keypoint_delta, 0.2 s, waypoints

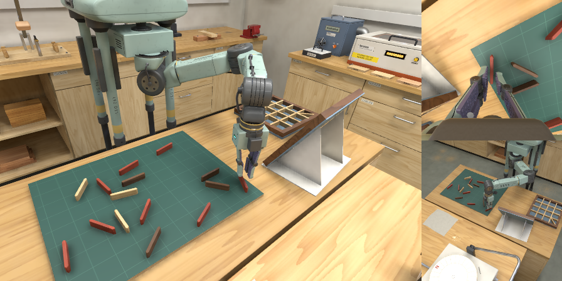R 121 479 581, 0 100 0, -98 0 -22, 15. Base. Camera 548, 2 55 84, 100 -4 0

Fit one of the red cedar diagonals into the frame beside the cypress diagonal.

R500514500 B500500500
